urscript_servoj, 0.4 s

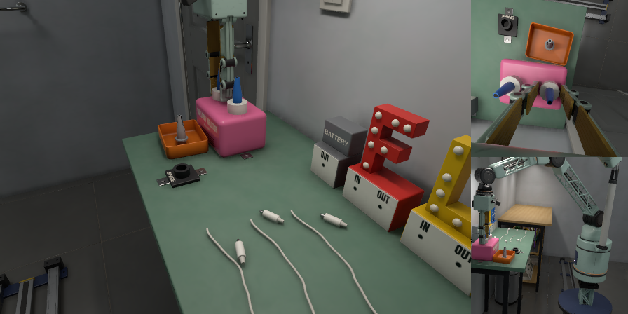R joints -40 46 67 0 67 40, 753 618 124, 0 0 -100, 0 100 0, 55. Torso joints 11. Camera 469 -69 369, 36 78 -51, 90 -43 -1
servoj([-0.7057, 0.8089, 1.1633, 0.0028, 1.1708, 0.7008])
rq_move(176)
set_torso([0.011])

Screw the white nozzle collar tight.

servoj([-0.7060, 0.8098, 1.1617, 0.0018, 1.1729, 0.0700])
